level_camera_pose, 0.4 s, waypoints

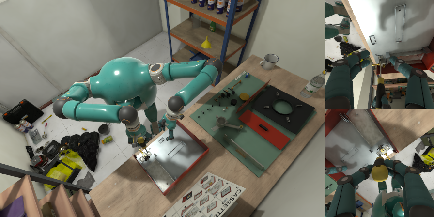R -208 767 315, -1 100 -7, -99 -2 -10, 22, tips 0 -21 145, 12 17 145, -12 20 146. L -98 830 380, -32 93 -16, 44 -1 -90, 46, tips 0 32 145, 12 -31 147, -12 -31 146. Base. Camera 972, -11 83 54, 99 13 0
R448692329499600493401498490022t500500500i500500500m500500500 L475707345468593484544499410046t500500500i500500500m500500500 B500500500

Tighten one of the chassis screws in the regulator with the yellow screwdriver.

R449692329505600495444499417008t500537479i500469484m500472487 L475707345468593483544499410045
